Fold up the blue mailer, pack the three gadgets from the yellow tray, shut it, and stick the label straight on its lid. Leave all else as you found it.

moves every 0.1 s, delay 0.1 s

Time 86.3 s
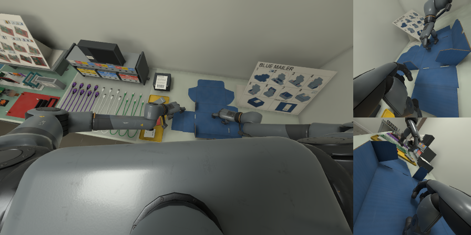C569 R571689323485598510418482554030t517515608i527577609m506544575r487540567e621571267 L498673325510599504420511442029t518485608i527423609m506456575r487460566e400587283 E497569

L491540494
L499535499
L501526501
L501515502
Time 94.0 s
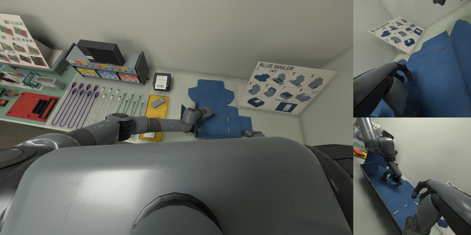C569 R594663285483591537465459584029t517515608i527577609m506544575r487540567e628542242 L550686326516598509415518450029t517485608i527423609m506456575r487460566e446604284 E497569

hold
hold
R499500499 L500499499
hold
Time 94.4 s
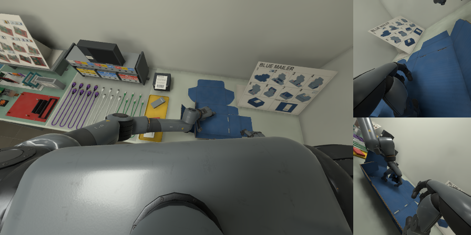C569 R594663285483592537465460585029t517515608i527577609m506544575r487540567e628542242 L550686326516598509415518450029t517485608i527423609m506456575r487460566e446604284 E497569

hold
hold
L500503500
L500505500
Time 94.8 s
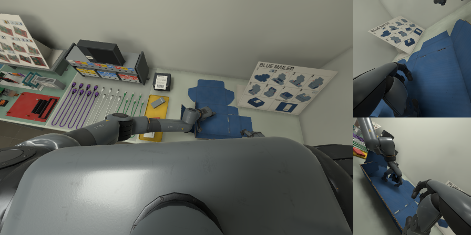C569 R594663285483592537465460585029t517515608i527577609m506544575r487540567e628542242 L550686326516598509415518450029t517485608i527423609m506456575r487460566e446604284 E497569

L500507500
L500507500
L499507500
L499510500t501501500
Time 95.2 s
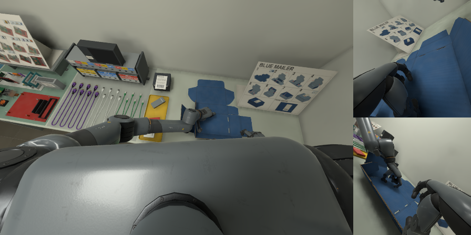C569 R594663285483592537465460584029t517515608i527577609m506544575r487540567e628542242 L551688326516598509415518450028t516484607i527423609m506456575r487460566e448605283 E497569

L499513501
L499514501t502502501
R502502502
L500514502t503504502
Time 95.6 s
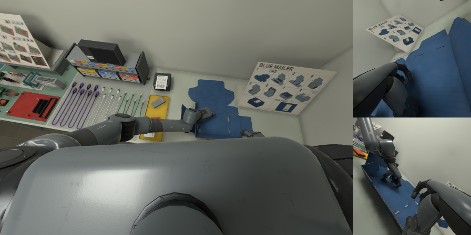C569 R595663285483591537465460584029t517515608i527577609m506544575r487540567e629543243 L551689326514599508415516450026t516482607i527423609m506456575r487460566e450604285 E497569

Lt503505502
hold
R502502502 Lt504506502
R502515500 Lt504507503
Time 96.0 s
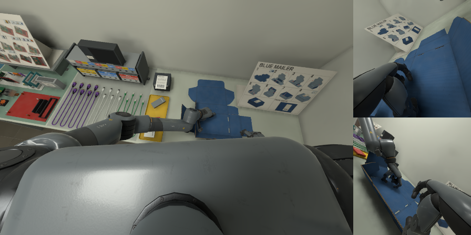C569 R595664285483591537465460584029t517515608i527577609m506544575r487540567e629543243 L551689326513599507414515450026t516482606i527423609m506456575r487460566e450604286 E497569

R502532499
R503541505500499500500 L500512502t505508503
R504541515
R504521524499497500500 L500511502t505509503
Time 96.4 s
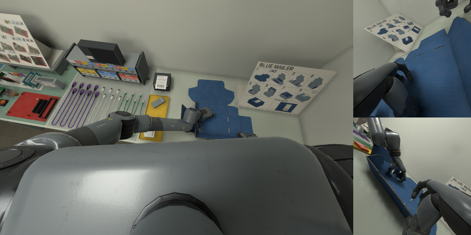C569 R595677286483591537464459584029t517515608i527577609m506544575r487540567e628554239 L551689326513599507414515451027t516483607i527423609m506456575r487460566e449603287 E497569

R502497530499494500500 L499511501
R497485532496489498500 Lt505508502
R488485531491484495500 Lt505508502
R480489526488481493500
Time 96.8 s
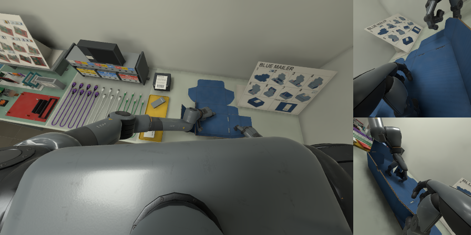C569 R593676298481594528449466579030t517515608i527577609m506544575r487540567e628555244 L551688326513599507414515451028t517484608i527423609m506456575r487460566e449603286 E497569

R473493518488480491500
R468498509489482490500
R465503500490484491500 Lt505508501
R468506495492488493500
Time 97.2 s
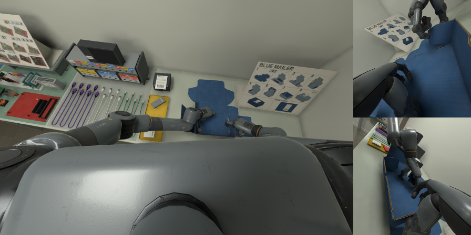C569 R582675302489599511428485568030t517515608i527577609m506544575r487540567e628551248 L551688326513599507414515451028t517484608i527423609m506456575r487460566e449603286 E497569

R477507493494492495500
R486507491495495496500t501501499e491531461
R490508493496496496500e490526471 Lt504509501
R488512491497495496500
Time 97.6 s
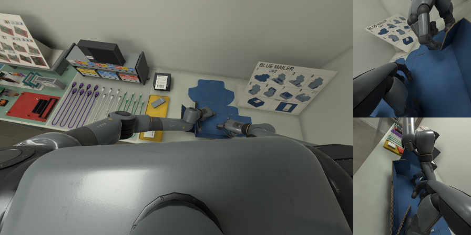C569 R573678299497600501420496560029t517516608i527577609m506544575r487540567e626562237 L551688327513599507414515451028t518484608i527423609m506456575r487460566e449603286 E497569

R485518486496494495500
R487516488497496496500t501499500
Lt503509500
R507494502501501501500
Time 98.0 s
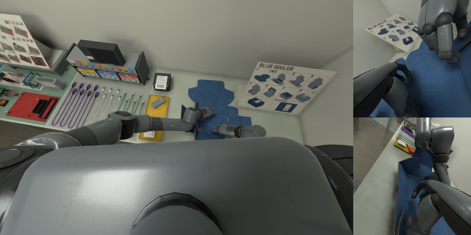C569 R568683294503600497416504554028t517516607i527577609m506544575r487540567e622572230 L551688326513599507414515451028t518484609i527423609m506456575r487460566e449603286 E497569

R519479509502504504500
R524474520503506505500
R523479530503505504500t500499500
R521485539502503503500e508478535
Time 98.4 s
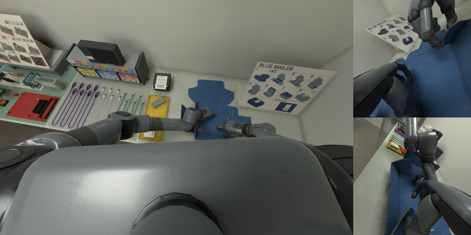C569 R575675299498600501419498559029t518516608i527577609m506544575r487540567e626562235 L551688327513599507414515451029t517484608i527423609m506456575r487460566e449603286 E497569

R520488545502502502500t499500500 Lt504509499
R517489548501502503500
R517490549501502503500
R518490549502502503500
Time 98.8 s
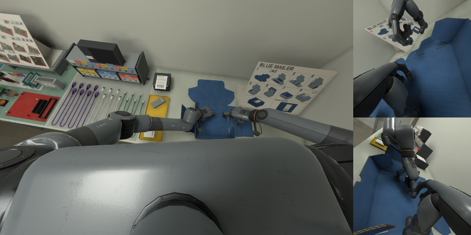C569 R583670318494600504422493562029t517515608i527577609m506544575r487540567e627559245 L551688326513599507414515451029t517485608i527423609m506456575r487460566e449603286 E497569

R519491549502502502500e495519515
R522496546501502502500e493521518
R529506539501501502500e490526517
R535517527501501501500
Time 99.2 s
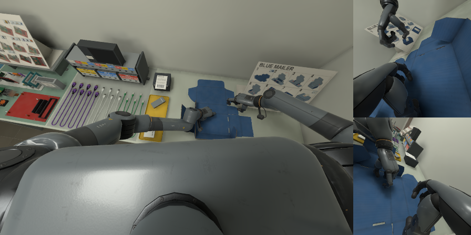C569 R592667338491599506423489563029t517515608i527577609m506544575r487540567e625568251 L551688326514599507414515451029t517485608i527423609m506456575r487460566e449603286 E497569

R538527512 Lt503509498
R534534502
R522538499
R511536500
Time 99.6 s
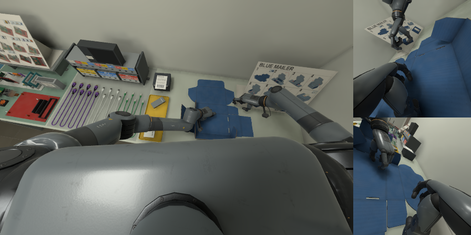C569 R606679342490599506424488563029t517515608i527577609m506544575r487540567e618581256 L551688326513599507414515451029t517485608i527423609m506456575r487460566e449603286 E497569

R504529500 Lt504508498
R501520500
R500510501
R501503501500500500500
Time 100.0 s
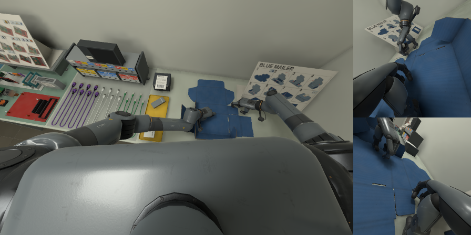C569 R607690342491599506424489564029t517515608i527577609m506544575r487540567e612589261 L551688326513599507414515451029t517485608i527423609m506456575r487460566e449603286 E497569

L498512499
hold
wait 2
R502501502
R503502503
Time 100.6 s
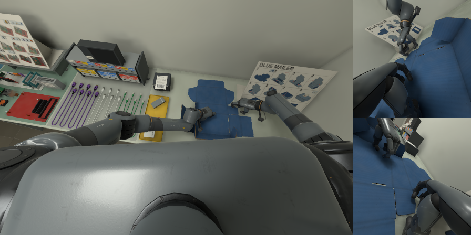C569 R607690342490599506424489563029t517515608i527577609m506544575r487540567e612590261 L551688326513599507414515451029t517485608i527423609m506456575r487460566e449603286 E497569

hold
hold
hold
R498503500500500499500
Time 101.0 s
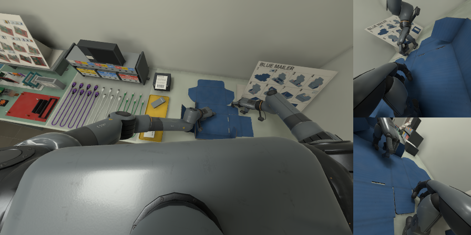C569 R608690343491599507423489563029t517515608i527577609m506544575r487540567e611590262 L551688326513599507414515451029t517485608i527423609m506456575r487460566e449603286 E497569

R496505500499500497500
R498504500
hold
hold
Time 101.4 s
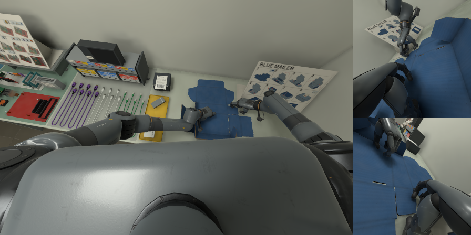C569 R607691343493600506423491563029t517515608i527577609m506544575r487540567e612590262 L551688326513599507414515451029t517485608i527423609m506456575r487460566e449603286 E497569

R499502501 L498513499t504509499
R496502501
R494502501t501499501
R493502501
R494502502
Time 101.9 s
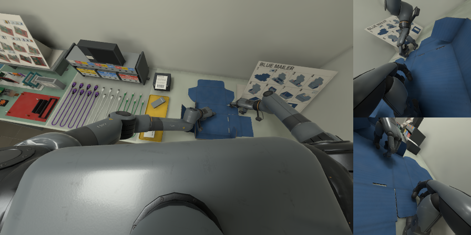C569 R606691343494600506423491563029t517515608i527577609m506544575r487540567e612590261 L551688326513599507414515451029t517485608i527423609m506456575r487460566e450603286 E497569

R495502501
R496503501t502501500
hold
Rt503501500 L498512499t505510499
Rt504502499
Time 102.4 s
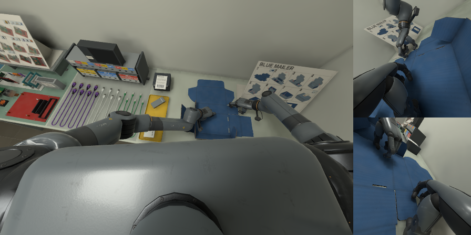C569 R604691343494600506423492563030t516514608i527577609m506544575r487540567e612589261 L551688326513599507414515451029t517485608i527423609m506456575r487460566e449603286 E497569

hold
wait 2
R495501501 L497512499
R494498501500500502500t504502500
R494493501
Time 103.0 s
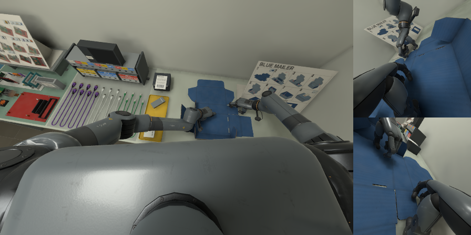C569 R604691343494600506423492563030t516515608i527577609m506544575r487540567e612589261 L551688326513599507414515451030t517486608i527423609m506456575r487460566e449603286 E497569

R493486501t505502499 Lt505509499
R490482502
R487480502t505503498
R483480501
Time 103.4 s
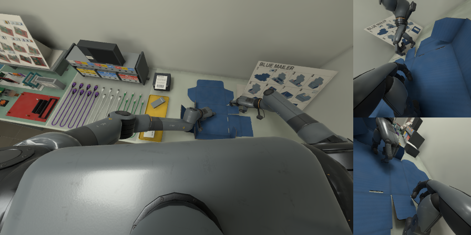C569 R603684343493600506423491563030t517514608i527577609m506544575r487540567e614586259 L551688326513599507414515451031t517487608i527423609m506456575r487460566e449603287 E497569

R479481502
R476484502499500501500
R473488502
R471495502
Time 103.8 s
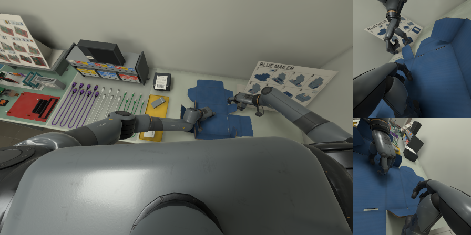C569 R595675344493600506423491563027t519517607i527577609m506544575r487540567e619580256 L551688326513599507414515451031t517487608i527423609m506456575r487460566e449603286 E497569

R472501503t501499500e501497504
R475507503t499499500 Lt504508499
R478511504
R480512503t498499500
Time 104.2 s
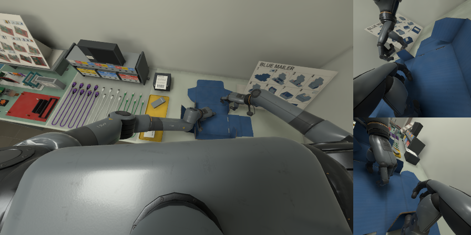C569 R583676344493600505423491563028t520517607i527577609m506544575r487540567e619579257 L551688326513599507414515451031t518487608i527423609m506456575r487460566e449603286 E497569

R484511503
R491507502t498498500 Lt503508499
hold
hold
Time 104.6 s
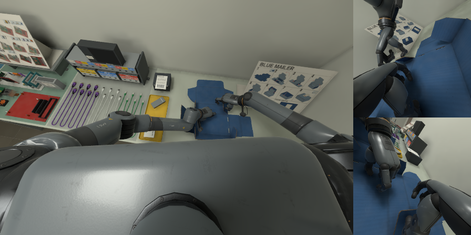C569 R577680345492600506423491563029t518516608i527577609m506544575r487540567e617582259 L551688326513599507414515451031t518487608i527423609m506456575r487460566e449603286 E497569

Rt499499500
R501502501
hold
R496507504 Lt503508499
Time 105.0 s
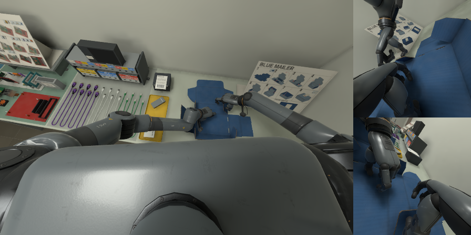C569 R577680345492600506423490563030t517515608i527577609m506544575r487540567e617582259 L551688326513599507414515451031t517487608i527423609m506456575r487460566e449603286 E497569

R489514509500499500500
R488519509
R492522506
R497517502
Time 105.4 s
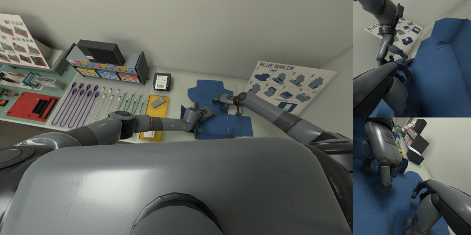C569 R574685347492600506422491562030t517515608i527577609m506544575r487540567e614587261 L551688326513599507414515451031t517487608i527423609m506456575r487460566e449603286 E497569

hold
R504489501 Lt503508499
R508471501
R517459500
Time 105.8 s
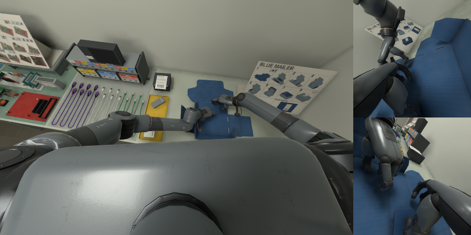C569 R574684347493600506422491562030t517515608i527577609m506544575r487540567e613588262 L551688326513599507414515451031t517487608i527423609m506456575r487460566e449603286 E497569

R526458498e521467490
R534466493
R540478486
R543490478
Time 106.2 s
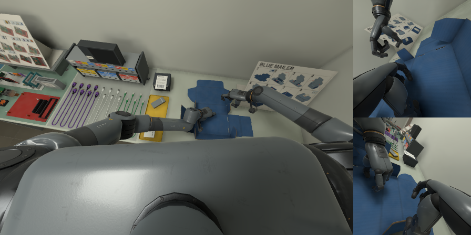C569 R586668345493600506422491562030t517515608i527577609m506544575r487540567e621575257 L551688326513599507414515451031t517487608i527423609m506456575r487460566e449603286 E497569

R545499474
R545505472t500501500
R544506471e502496481
R544507471e501497484
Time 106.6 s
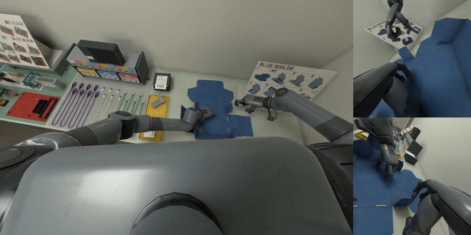C569 R605667333492600506422490562029t517515608i527577609m506544575r487540567e624570247 L551688326513599507414515451031t517487608i527423609m506456575r487460566e449603286 E497569

R544508472e499501486
R537519475500500500500e495511491
R528533479e491523499
R517541487e488529507
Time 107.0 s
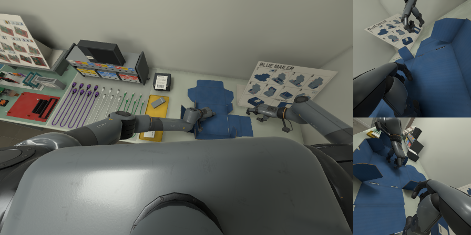C569 R622673320492600506422490562029t517516608i527577609m506544575r487540567e623571241 L551688326513599507414515451031t517487608i527423609m506456575r487460566e449603286 E497569

R507541495e486529513
R501534500
R500525501
R500514501
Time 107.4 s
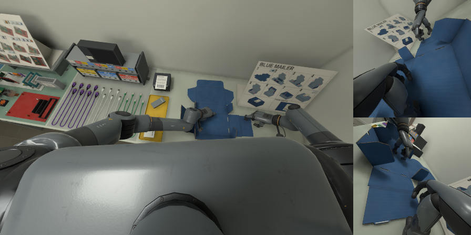C569 R624689317492599506422490562029t517516608i527577609m506544575r487540567e618583245 L551688326513599507414515451031t517487608i527423609m506456575r487460566e449603286 E497569

hold
R501502501
R501501501
Rt500499500
R501502501
R502503501
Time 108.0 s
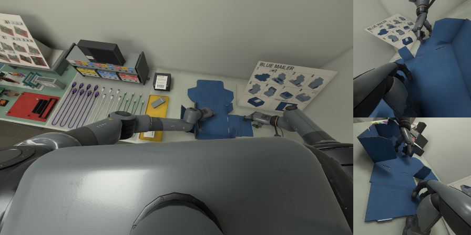C569 R624691317492600506422490562029t517516608i527577609m506544575r487540567e616586247 L551688326513599507414515451031t517487608i527423609m506456575r487460566e449603286 E497569

R501503502
hold
R501503501
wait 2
R498503501
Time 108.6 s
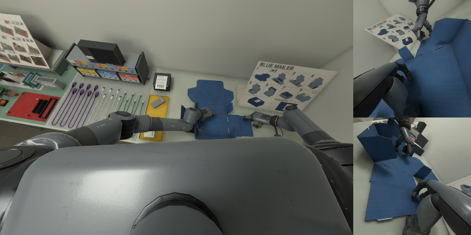C569 R624691317493600505422491562029t518515608i527577609m506544575r487540567e616586248 L551688326513599507414515451031t517487608i527423609m506456575r487460566e449603286 E497569

R494503501
R491503502
R491503502
R492503501
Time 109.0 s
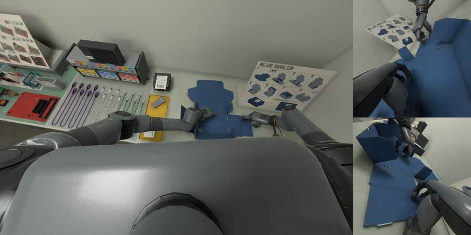C569 R622691318493600505422491562030t516514608i527577609m506544575r487540567e616586247 L551688326513599507414515451031t517487608i527423609m506456575r487460566e449603286 E497569

Rt502502500
hold
R495504502t504503500
Rt505503500
R493504502
R493504502t505503499
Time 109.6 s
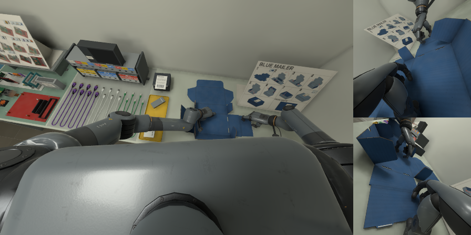C569 R622691318493600505422491562031t515514608i527577609m506544575r487540567e616585246 L551688326513599507414515451031t517487608i527423609m506456575r487460566e449603286 E497569

Rt506503499 L497513501
Rt506504499
Rt506504499
Rt506504499
R493503501t506504499
R492501501500501502500
R491495502t507504499
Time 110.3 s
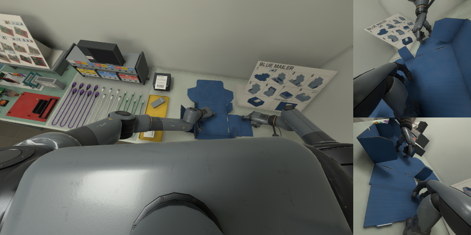C569 R622691318493600506422491562030t516514608i527577609m506544575r487540567e616585246 L551688326513599507414515451032t516488608i527423609m506456575r487460566e449603287 E497569

R489487502 L497512501t504507499
R486477503t507505498
R481469502t506506497
R473463503
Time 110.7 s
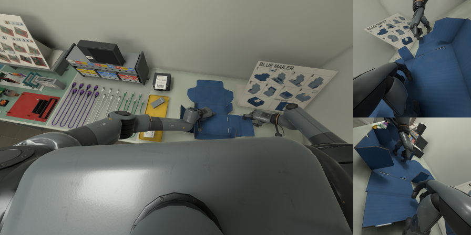C569 R620683318493600506422491562031t517514609i527577609m506544575r487540567e618581243 L550688326513599507414515451032t517488608i527423609m506456575r487460566e448603287 E497569

R466460503e515461487
R461462503
R456467503499500501500t501500500
R452476503t499499501
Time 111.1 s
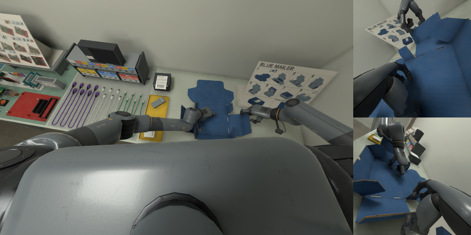C569 R606666318493600506422491562025t522519606i527577609m506544575r487540567e625565237 L551688326513599507414515451032t517488608i527423609m506456575r487460566e449603286 E497569

R451485503e506475512 L498512500
R453494502t498498501e504482519
R457500503t498498501e502490522
R462505504t498498501e501497519
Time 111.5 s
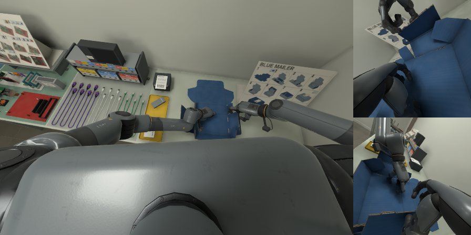C569 R586660319492600505422491562027t520517607i527577609m506544575r487540567e628553242 L551688326513599507414515451032t517488608i527423609m506456575r487460566e449603286 E497569

R467509504t498498501e499508516
R477507503
R489504502t499498500 L498512501
hold
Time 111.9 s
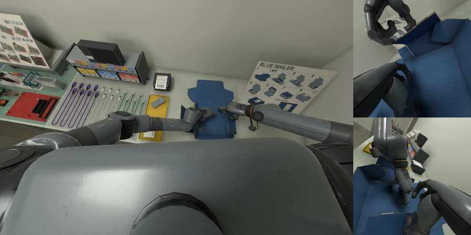C569 R573662320492600506422490562029t518516608i527577609m506544575r487540567e628554248 L551688326513599507414515451032t517488608i527423609m506456575r487460566e449603286 E497569

Rt499499500
Lt503507499
R502500501
R505491501
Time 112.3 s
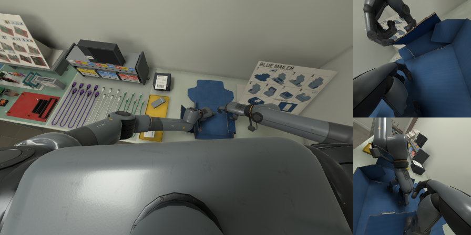C569 R573662320492599506422490562030t517515608i527577609m506544575r487540567e628555248 L551688326513599507414515451032t517488608i527423609m506456575r487460566e449603286 E497569

R508481501
R509476501
R508478501t501500500
R505487502
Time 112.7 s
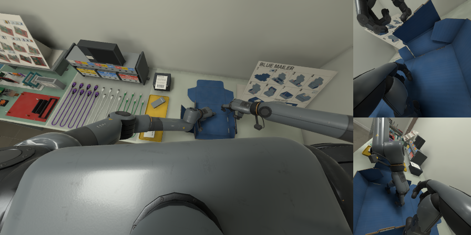C569 R576653320492599506422490562030t516515608i527577609m506544575r487540567e629545250 L551688326513599507414515451032t517488608i527423609m506456575r487460566e449603286 E497569

R502496502 Lt502507499
R501500502499500500500 L498513500
hold
hold
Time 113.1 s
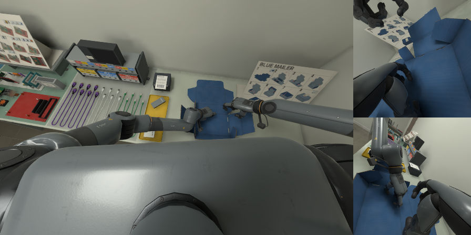C569 R577651320492600506422490562030t517515608i527577609m506544575r487540567e628541250 L551688326513599507414515451032t516488608i527423609m506456575r487460566e449603286 E497569

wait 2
Rt500500501i500501502m500500501 Lt503507499
Rt500497507i500507509m500501511r500499505
Rt500487514i501518515m500512532r500501524
Rt500477513i502523512m500540546r499527549
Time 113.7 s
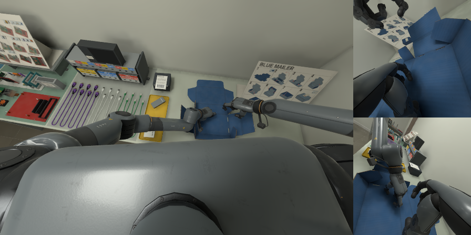C569 R577651320492600506422490562034t517513612i527582615m506544581r487539569e628541250 L551688326513599507414515451032t516488608i527423609m506456575r487460566e449603286 E497569

Rt500476507m500560538r496554550 Lt504507499
Rm500552519r495564530
Ri500505499m500525502r496545507
Rm500510498
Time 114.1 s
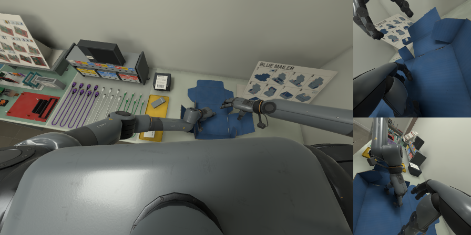C569 R577651320492600506422490562096t517488622i529603624m506601626r483594624e628541250 L551688326513599507414515451032t516488608i527423609m506456575r487460566e449603286 E497569

Rm500504499r499507498
R501502501
R501503500500501501500
R501506497500503501500e500497502
